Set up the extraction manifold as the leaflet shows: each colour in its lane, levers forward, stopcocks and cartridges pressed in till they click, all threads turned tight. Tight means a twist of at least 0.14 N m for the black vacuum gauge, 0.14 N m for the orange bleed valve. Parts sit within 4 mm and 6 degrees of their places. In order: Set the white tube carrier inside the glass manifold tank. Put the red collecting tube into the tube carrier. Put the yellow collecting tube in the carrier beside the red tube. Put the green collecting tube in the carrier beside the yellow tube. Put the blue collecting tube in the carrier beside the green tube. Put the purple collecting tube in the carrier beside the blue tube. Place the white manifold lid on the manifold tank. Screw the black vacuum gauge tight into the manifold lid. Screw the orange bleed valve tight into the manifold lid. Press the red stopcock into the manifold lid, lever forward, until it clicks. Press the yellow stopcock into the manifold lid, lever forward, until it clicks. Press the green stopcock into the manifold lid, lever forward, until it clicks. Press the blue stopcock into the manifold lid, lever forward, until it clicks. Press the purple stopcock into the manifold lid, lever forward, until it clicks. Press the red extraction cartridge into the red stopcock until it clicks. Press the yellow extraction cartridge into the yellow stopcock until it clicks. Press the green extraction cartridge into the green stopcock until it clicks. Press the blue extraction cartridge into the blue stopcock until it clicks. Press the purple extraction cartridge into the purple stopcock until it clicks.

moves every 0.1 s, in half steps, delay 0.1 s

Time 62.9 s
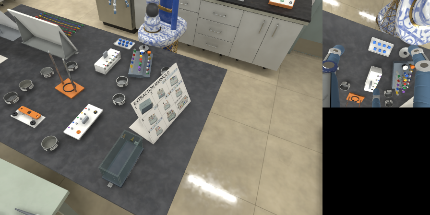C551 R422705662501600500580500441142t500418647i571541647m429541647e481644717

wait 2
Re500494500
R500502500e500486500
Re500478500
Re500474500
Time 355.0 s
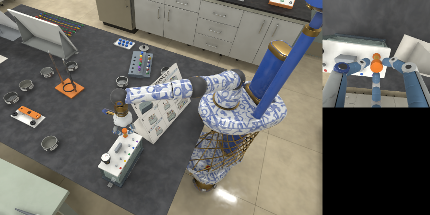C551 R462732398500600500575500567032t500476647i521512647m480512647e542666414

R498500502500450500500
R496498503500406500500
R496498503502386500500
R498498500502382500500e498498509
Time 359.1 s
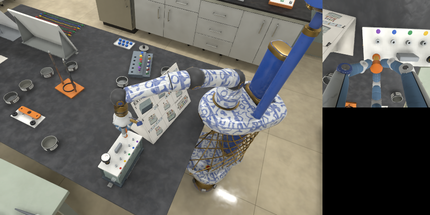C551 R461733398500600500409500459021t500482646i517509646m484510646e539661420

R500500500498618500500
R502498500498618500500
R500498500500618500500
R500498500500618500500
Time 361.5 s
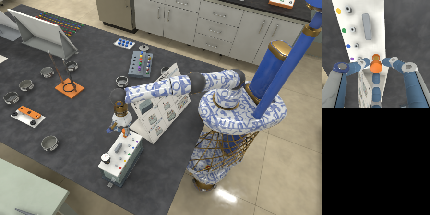C551 R461733398500600500433500575032t500476646i521512646m479512646e540663418

R500498500502382500500
R500500500500382500500
R500500500500380500500
R500500500502380500500
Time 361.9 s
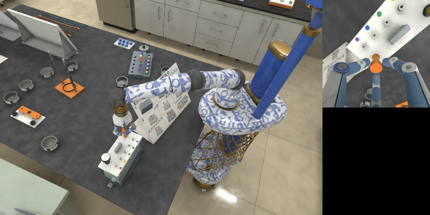C551 R461733398500600500400500496032t500476646i521512647m479512646e540661420

R500498500502382500500
R500500500502382500500
R500500502500382500500e498496509
R502498500500382500500
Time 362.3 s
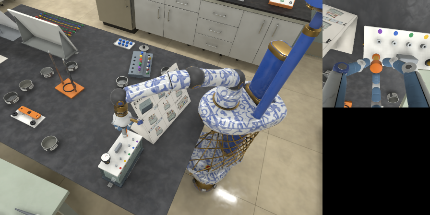C551 R461733398500600500440500420032t500476646i521512647m479512646e539660423

R502498500502382500500
R500498500502382500500
R500500500502382500500
R500500500502382500500
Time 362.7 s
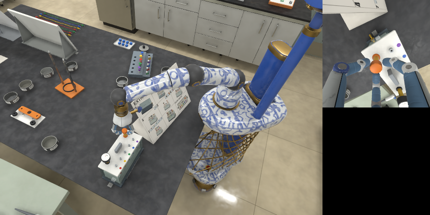C551 R461733398500600500524500403032t500476646i521512647m479512646e538659426

R500500500500390500500
R498500500500432500500
R500500502500474500500
hold
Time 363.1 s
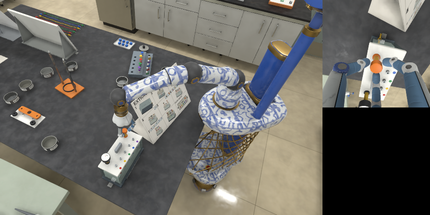C551 R461733398500600500577500436032t500476646i521512647m479512646e537659428

R500498500
hold
hold
R500500500500502500500t500502500i498499500m502499500
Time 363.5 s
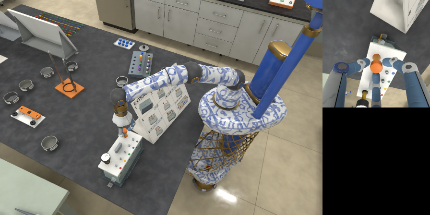C551 R461733398500600500578500437032t500476646i521512647m479512646e537659428

R500500500500504500500t500504500i496498500m503498500
R502500500500506500500t500504500i496498500m504498500
R502500500500514500500t500504500i496497500m504498500
R500500500500552500500t500499500i499500500m504498500
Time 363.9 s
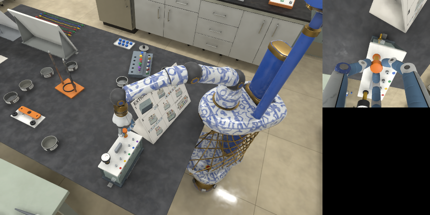C551 R461733398500600500575500434025t500479646i518510647m482510646e537659428

R500500500500592500500t500503499i496498498m503498499
R500500502498612500500t500509496i488494494m510493495e508500482
R500500500498618500500t500516493i481490489m516489489
R500500500500618500500t500516492i480490488m518487488
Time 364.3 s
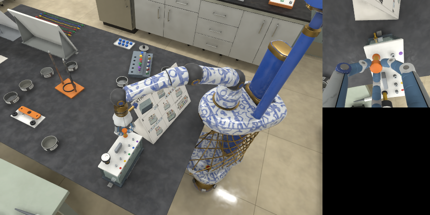C551 R461733398500600500517500401022t500481646i517509646m484510646e538659424

R500498500500618500500i481490489
R500498500498618500500t500515493
R500498500498618500500
R500498502498618500500m517487489
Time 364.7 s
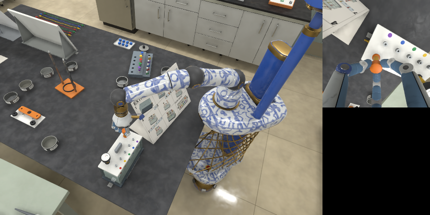C551 R461733398500600500435500424021t500481646i516509646m485510646e539660422

R500498500500618500500
R500498500500618500500
R500498500498616500500e505508483
R502498500498616500500
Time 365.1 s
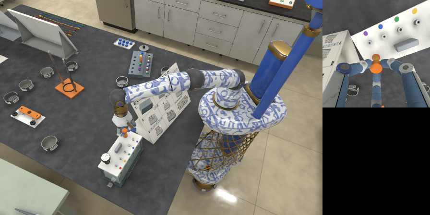C551 R461733398500600501400500502021t500481646i516509646m485510646e540662419

R500498500500618500500
R500498502500618500500
R500498500498618502500
R502498500498618502500m516486489
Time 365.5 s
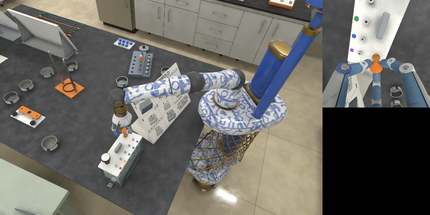C551 R461733399501600500437500578021t500481646i516509646m485510646e540664417

R502498500500618500500
R500500500500618500500
R500500500500618500500e504512489
R500498500500618500500
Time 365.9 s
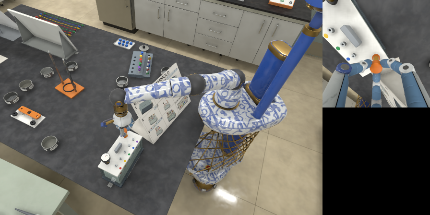C551 R461733399500600500520500598021t500481646i516509646m484510646e541666415

R500498500500610500500t500511495i486493493m512489492
R500498500498572500500t500504499i495497498m504496498
R502498500500530500500t500499500i501500500m499500500
R500498500500506500500t500499500i501501500m499500500
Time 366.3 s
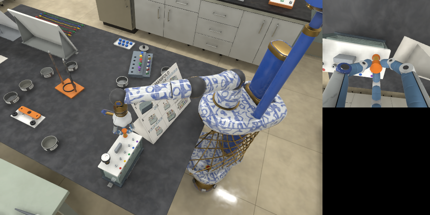C551 R461733399500600499575500566023t500480646i517509646m484510646e541666414

R500500500500488500500t500499500i501501500m499501500
R500500500500446500500t500498500i501501500m498501500
R500500500500404500500t500498499i501501499
R500500500502384500500e501498506
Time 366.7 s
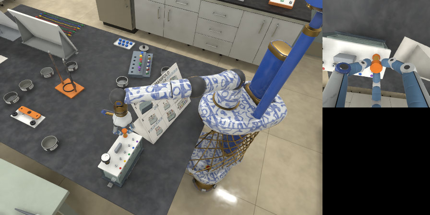C551 R461733398501600500556500583027t500478646i519511646m482511646e541666415

R500500502502382502500i501500500
R500500500500382500500t500499501i501501501m499500500
R500498502500382500500i502501501m498500500
R500498502500382500500
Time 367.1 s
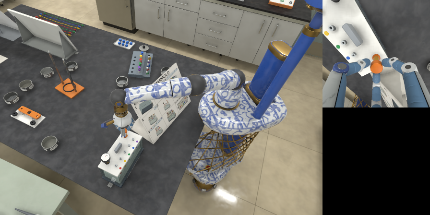C551 R461733398500600500472500596030t500477646i520512646m481511646e540664417

R502498500500380500500m499501500e499492506
R500498500502380500500
R500500500502382500500
R500500500500382500500
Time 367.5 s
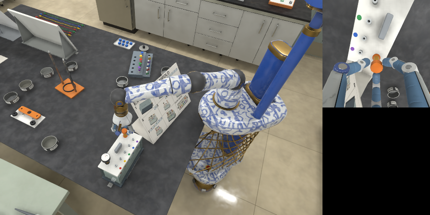C551 R461733398500600501408500539032t500476647i521512647m479512646e540662419

R500500500500382500500
R500498500502382500500
R500498500502382500500
R500500500502382500500e498496509
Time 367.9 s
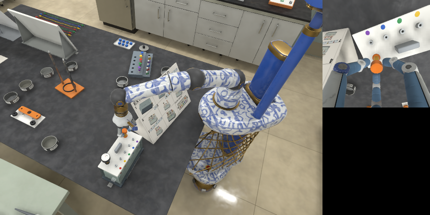C551 R461733398500600500412500453032t500476647i521512647m479512646e539660422

R500500502500382500500
R500500500500382500500
R500498500502382500500
R500498500502382500500
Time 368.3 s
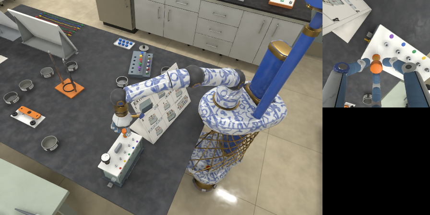C551 R461733399500600500480500402032t500476647i521512647m479512646e538659424

R500500500502382500500
R500500500500382500500e498496509
R500500500500390500500
R502500500500430500500
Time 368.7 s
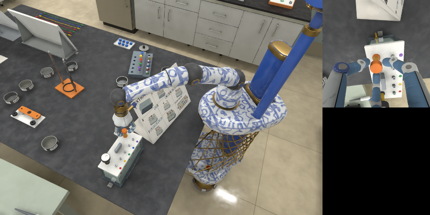C551 R461733398500600499562500422032t500476647i521512647m479512646e537659427

R500500502500474500500
hold
R500498500
Rt500503500i498499500m502499500
R500500500500502500500t500505500i496498500m504497500
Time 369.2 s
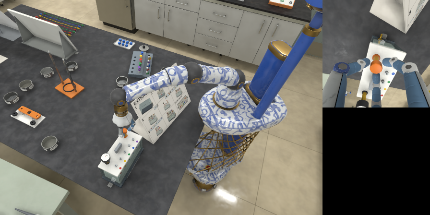C551 R461733398500600499577499437032t500476647i521512647m479512646e537658427

R500500500500504500500t500505500
R500500500500506500500t500505500i496497500m504497500
R502500500500512500500t500500499i496497500m499500500
R502500500500548500500t500507497i493496496m507495496
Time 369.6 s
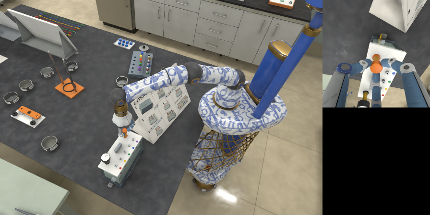C551 R461733399500600499575500434024t500480647i517510647m482511647e537658427

R500500500500586500500t500518491i480489487m521488487
R500500500500604500500t500526486i471485479m530482479
R500498500498608500500t500529482i467483474m534479473
R500498500498608500500
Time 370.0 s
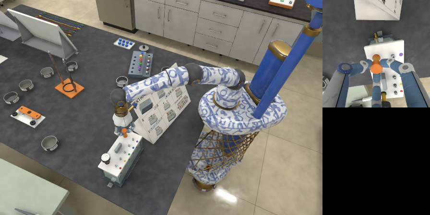C551 R461733399500600500522500402020t500483646i516508646m484511646e538659425

R500498500500608500500i466483474m532478474
R500498500500608500500t500527483
R500498500498608500500e507508482
R500498500498608500500
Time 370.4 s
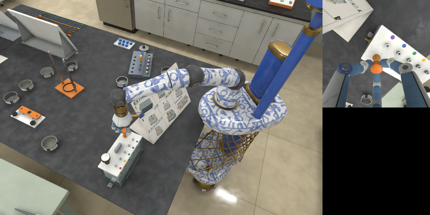C551 R461733399500600500445500417020t500483646i516508646m484511646e539660422

R500498500500608500500
R500498500500610500500
R500498500498610500500i466484473m532477473
R502498502498608500500
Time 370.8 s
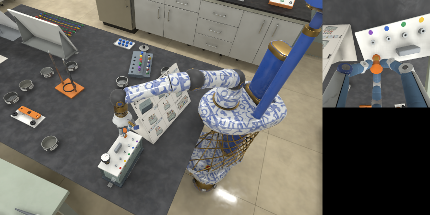C551 R461733398500600501401500483020t500483646i516508646m484511646e540662419

R500498502500608500500
R500498500500608500500
R500498500498608500500
R500498500498608500500
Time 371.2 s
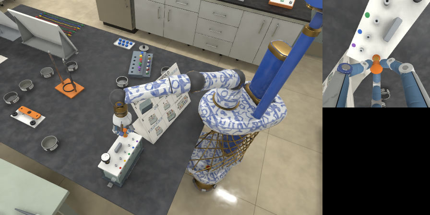C551 R461733398501600501419500559020t500483646i516508645m484510646e540663418

R500498500500604500500e506510489
R500498500500582502500
R500498500500558502500
R500498500500548500500i465484473m532477472
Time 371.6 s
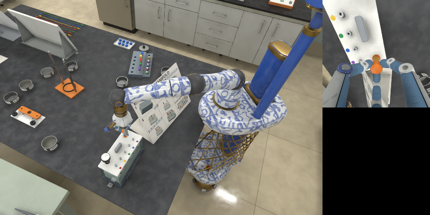C551 R461733398500600500474500597020t500483646i516508645m484510646e540665416

R500498502500544500500t500525485i467486476m530478476
R502498502500544500500t500520490i473490484m524481483
R502498500498544500500i474490484
R502498500498544500500t500521488i472489482m525480481
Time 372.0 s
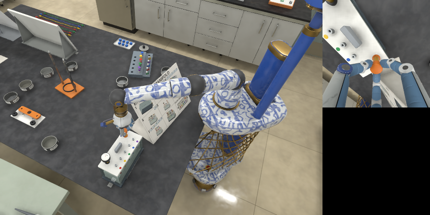C551 R461733399501600500508500600020t500483646i515509646m484510646e540665416

R502498500500544500500t500524486i469487479m528479478
R502498500500544500500t500526485i467485476m531477475
R502498500500542500500t500527483i466485474m532477473
R502498500500526500500m531476474
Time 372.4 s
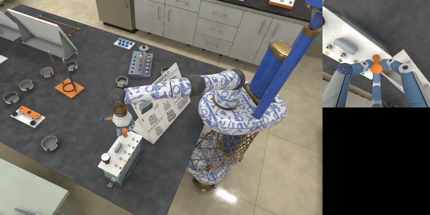C551 R461733399501600499540500592020t500483646i516508646m484511646e541666415

R500498500500510500500t500527484i465487475
hold
R502498500500498500500
R502498500
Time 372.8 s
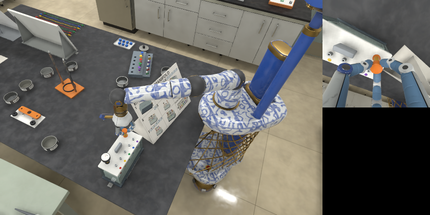C551 R461733399501600500547500588020t500483646i516508646m485511646e541666415

hold
Rt500526484m529475474
hold
R502498500500510500500
R502498500500522502500i464488474
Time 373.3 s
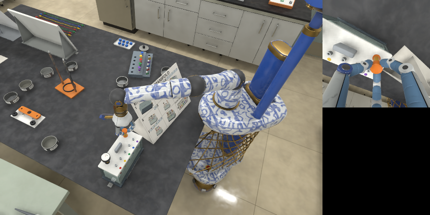C551 R461733399501600500546500589020t500483646i516508646m485511646e541666415

R502498500500524502500
hold
Rm529474473
hold
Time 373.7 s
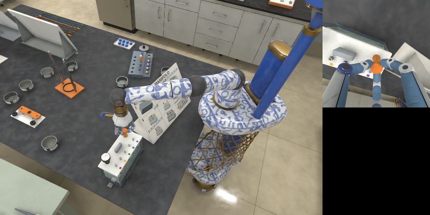C551 R461733399500600500556500583020t500483646i516508646m485511646e541666414

hold
R502498500500498500500t500514493i480492489m517487489
R502498500500494500500t500501500i499500500m501500500
R502498500500490500500t500499500i501500500m499500500
R502498500500490500500t500499500i501501500m499500500
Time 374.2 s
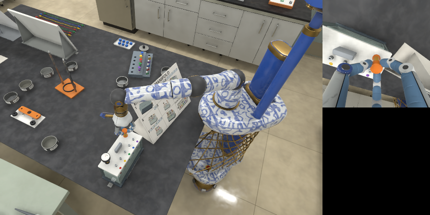C551 R461733399500600500553500585023t500481646i518509646m484512646e541665414

R500494500500492500500t500499499m499500499
R500488500500494500500t500498499i501501499m498501499
R500466502m498501500
R501444506t500501501i497500500m500498501
